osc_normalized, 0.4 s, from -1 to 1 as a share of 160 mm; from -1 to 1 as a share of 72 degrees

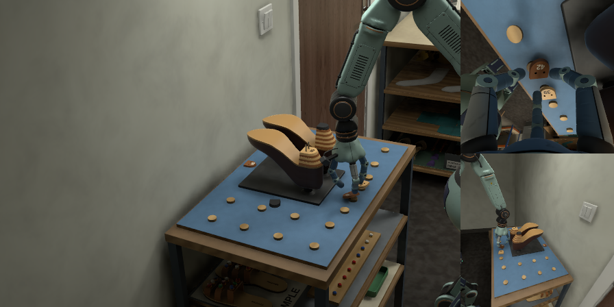R 343 103 58, -11 -2 -99, 57 -82 -4, 46, tips 0 -31 146, 27 16 146, -27 16 146. Base. Camera -188 1582 1001, 47 -75 -47, -86 -50 -7

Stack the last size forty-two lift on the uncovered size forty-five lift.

[0.045, -0.081, -0.095, -0.004, 0.113, 0.082, 0.51, 0.000, 0.026, -0.007, -0.028, -0.021, -0.006, 0.034, -0.021, -0.006, 0.000, 0.000, 0.000]
